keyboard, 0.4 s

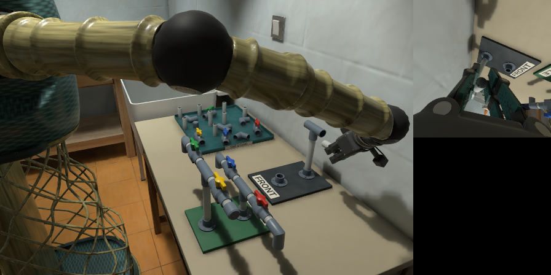R 376 465 740, -7 73 68, -93 20 -30, 21. Base. Camera 653, -1 48 88, 100 2 0

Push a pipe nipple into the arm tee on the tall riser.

> d24 r1 w20 i3 q3 l2 x21 B 0 0 -0.1
